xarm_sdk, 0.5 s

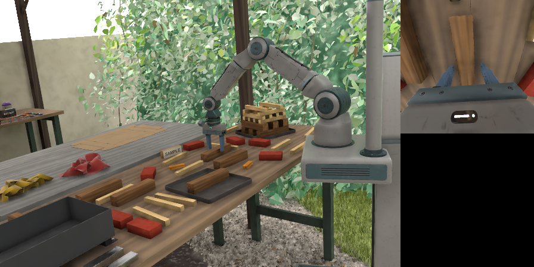R 601 -182 41, 0 0 -100, 94 -35 0, 64. Base. Camera 65 1641 585, 31 -92 -24, -95 -29 -9
arm.set_servo_cartesian([600.5, -181.6, 41.0, -179.8, 0.3, 69.5])
arm.set_gripper_position(492)
base.move(0.0, 0.0, 0.0)

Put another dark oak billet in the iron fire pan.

arm.set_servo_cartesian([600.4, -181.9, 26.1, -180.0, 0.3, 69.5])
